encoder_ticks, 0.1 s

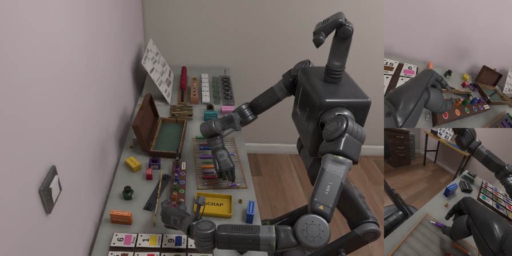R joints 45 9 -54 89 77 -89 -36, 333 68 56, -26 -6 -96, -23 97 1, 6, tips 15 32 124, 15 62 125, 6 43 74, -10 40 66, -21 39 60. L joints 35 50 -38 71 132 -43 -8, 557 260 107, 1 -93 -37, -100 -1 -2, 12, tips 15 -28 125, 15 -66 125, 6 -43 74, -10 -41 66, -21 -39 60. Torso joints 313. Base. Camera 493 1087 980, 0 -83 -56, -100 -2 2
2556,2151,1435,3064,2920,1035,1634,6,15,32,124,15,62,125,6,43,74,-10,40,66,-21,39,60,2442,2614,1620,2859,3548,1563,1957,12,15,-28,125,15,-66,125,6,-43,74,-10,-41,66,-21,-39,60,313,0,0,2048

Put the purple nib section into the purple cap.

2540,2150,1424,3038,2910,1051,1607,6,14,31,124,15,62,125,6,43,74,-10,40,66,-20,39,59,2442,2614,1620,2859,3548,1562,1957,11,15,-28,124,15,-66,125,7,-44,75,-10,-41,66,-21,-39,59,313,0,0,2048
